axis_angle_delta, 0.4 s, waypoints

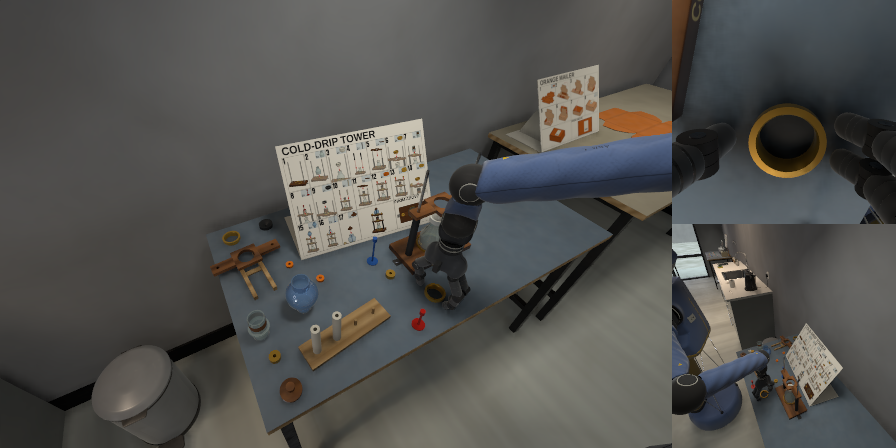R 594 -390 24, -1 0 -100, -84 -54 1, 74, tips 0 -48 177, 15 48 178, -15 48 178. Base. Head -10 43. Camera 137 -23 771, 72 -13 -69, -18 -98 0

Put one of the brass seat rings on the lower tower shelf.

position: 0.0 0.0 0.1; rotation: -0.15 -0.28 -0.95 0.1; gripper: 6.3; thumb: 0.0 0.5 0.0; index: 0.0 -0.6 0.0; middle: 0.0 -0.6 0.0
base: 0.0 0.0 0.0
